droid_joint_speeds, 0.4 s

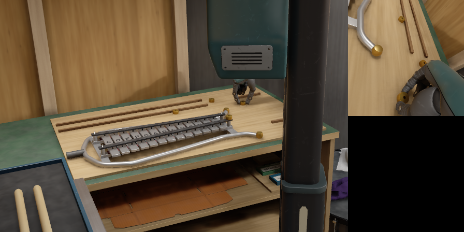R joints -33 44 68 40 88 -75 -93, 73 -710 25, 2 0 -100, 100 0 2, 6, tips 15 33 124, 15 64 125, 6 44 73, -10 40 65, -21 40 58. Torso joints 829. Base. Camera -10 1125 692, 18 -91 -37, -98 -17 -5

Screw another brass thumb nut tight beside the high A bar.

[-0.02, 0.00, 0.02, 0.03, 0.00, -0.01, 0.02, 1.00, 0.000, 0.003, 0.001, 0.002, -0.005, 0.000, 0.000, 0.001, -0.006, 0.000, 0.000, -0.006, 0.002, 0.003, -0.003, 0.000, 0.000, 0.000, 0.000]
